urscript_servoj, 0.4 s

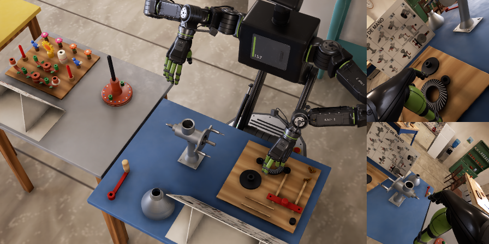R joints 119 59 -77 117 -90 98 -122, 413 -232 1144, 0 0 -100, 100 0 0, 96, tips 15 -12 123, 21 106 124, 4 106 125, -13 107 122, -28 104 102. L joints 91 61 -107 128 45 -59 69, 433 190 843, -1 0 -100, -97 23 1, 96, tips 15 13 123, 23 -104 125, 6 -106 125, -10 -40 66, -21 -39 61. Torso joints 355. Base. Camera 1481 428 2475, -51 -32 -80, -49 87 -3
servoj([2.0826, 1.0311, -1.3356, 2.0466, -1.5765, 1.7097, -2.1332]) # right
rq_move(0) # right
set_thumb([0.015, -0.012, 0.123]) # right
set_index([0.021, 0.106, 0.124]) # right
set_middle([0.004, 0.106, 0.125]) # right
set_ring([-0.013, 0.107, 0.122]) # right
set_little([-0.028, 0.104, 0.102]) # right
servoj([1.5863, 1.0588, -1.8721, 2.2344, 0.7880, -1.0256, 1.1999]) # left
rq_move(0) # left
set_thumb([0.015, 0.013, 0.123]) # left
set_index([0.023, -0.104, 0.125]) # left
set_middle([0.006, -0.106, 0.125]) # left
set_ring([-0.010, -0.040, 0.066]) # left
set_little([-0.021, -0.039, 0.061]) # left
set_torso([0.355])
set_base([0.000, 0.000, 0.0000])

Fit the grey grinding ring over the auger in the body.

servoj([2.0830, 1.0315, -1.3352, 2.0476, -1.5759, 1.7101, -2.1327]) # right
servoj([1.5333, 1.0514, -1.8820, 2.2182, 0.7199, -1.0033, 1.2269]) # left
rq_move(1) # left
set_index([0.023, -0.106, 0.124]) # left
set_little([-0.021, -0.039, 0.060]) # left
